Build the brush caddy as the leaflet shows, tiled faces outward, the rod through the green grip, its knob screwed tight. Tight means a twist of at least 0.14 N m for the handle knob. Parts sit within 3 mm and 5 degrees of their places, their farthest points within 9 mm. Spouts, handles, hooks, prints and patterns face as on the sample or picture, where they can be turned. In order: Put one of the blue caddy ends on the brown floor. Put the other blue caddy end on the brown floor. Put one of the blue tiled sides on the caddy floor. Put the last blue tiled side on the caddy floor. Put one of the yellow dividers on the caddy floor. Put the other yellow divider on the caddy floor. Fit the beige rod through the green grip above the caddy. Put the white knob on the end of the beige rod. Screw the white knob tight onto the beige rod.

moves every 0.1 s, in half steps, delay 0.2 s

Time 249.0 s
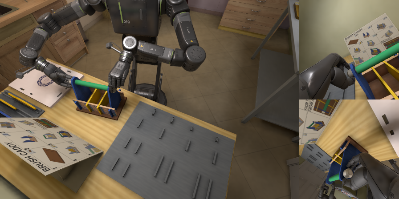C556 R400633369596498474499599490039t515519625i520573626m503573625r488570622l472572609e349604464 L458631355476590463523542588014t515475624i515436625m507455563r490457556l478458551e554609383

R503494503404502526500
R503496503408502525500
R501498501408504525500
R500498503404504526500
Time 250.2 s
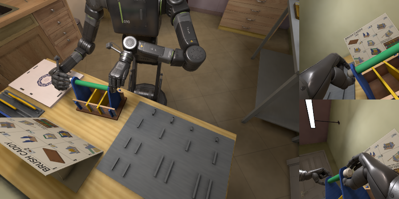C556 R400632370596496473476438425038t515520625i521573626m504573625r488574622l473576609e386651472 L458631355476590463523542588014t515475624i515436625m507455563r490457556l478458551e554609383

R503498503503500500500t500503500i500497500m500498500r500498500l500499500
R503498500t500507500i500493500m500495500r500494500l500496500
R503498500504500499500m500495500
R503496500504500499500t500506500i500493500m500495500r500494500l500495500
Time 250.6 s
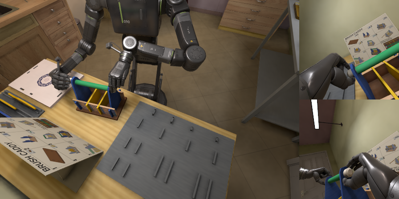C556 R400632370596497473477436427037t515521625i521573626m504573625r488574622l473575609e387651471 L458631355476590463523542588014t515475624i515436625m507455563r490457556l478458551e554609383

R501498501506500500500t500505500i500493500m500495500r500494500l500495500
Rt500501500i500498500m500495500r500494500l500495500
R504498501504500499500t500503499i500496499m500499499r500493500l500494500
R504498501511500497500t501513496i499491497m500497498l500493500
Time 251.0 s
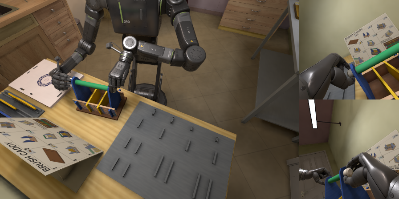C556 R400632370596497473477438425025t515526625i521565626m504567626r488566622l473569609e386651472 L458631355476590463523542588014t515475624i515436625m507455563r490457556l478458551e554609383

R503498500542498488500t503524492i499486495m500495497e456476541
R501496499578498478500t503526491i499485495m500493498
R500496500593498474500i499485495m500493498
R501498499596498474500t503525491
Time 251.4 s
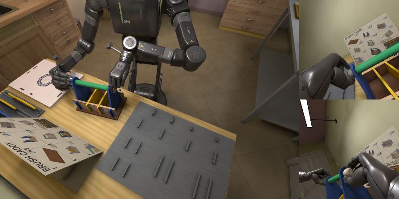C556 R400632370596497473475451416022t515528624i521564626m504566625r488559622l472562609e382649476 L458631355476590463523542588014t515475624i515436625m507455563r490457556l478458551e554609383

R504498496596496474500t504526490i499484494m501492497e377348505
R504498496599496474500t504527490i499483494
R501500499596498474500
R500500500592500475500
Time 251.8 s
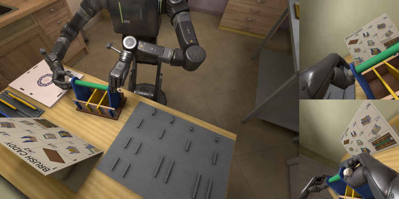C556 R400632370596497473475521406021t515529624i522564626m504566625r488559622l473561609e358625483 L458631355476590463523542588014t515475624i515436625m507455563r490457556l478458551e554609383

R500500500573500482500
R500500500549500487500
R500500500538498490500
R501500499534498491500
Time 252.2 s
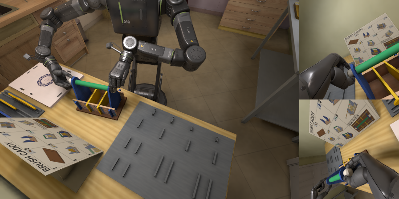C556 R400632369596498473483576438021t515529624i523563625m504566625r488559622l473561609e348603476 L458631355476590463523542588014t515475624i515436625m507455563r490457556l478458551e554609383

R503500500531498491500
R503500500531500491500
R503500500532500490500
R503500500532498490500
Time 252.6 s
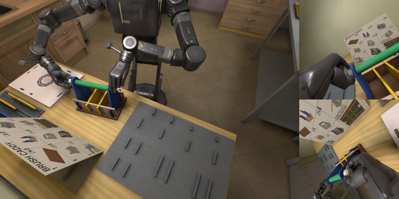C556 R400632369596499473490591459021t515529624i523563625m504565625r488559622l473561609e348603471 L458631355476590463523542588014t515475624i515436625m507455563r490457556l478458551e554609383

R503500500531498491500
R503500500531498491500
R503500500532498490500
R501502501532498490500
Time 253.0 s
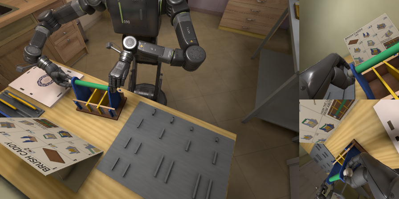C556 R400632369596499473496598482021t515529624i523563625m504565625r488559622l473561609e349603466 L458631355476590463523542588014t515475624i515436625m507455563r490457556l478458551e554609383

R501500501531500491500 Lt501480494
R503500500531500491500
R504502501532498490500
R503502503532498490500
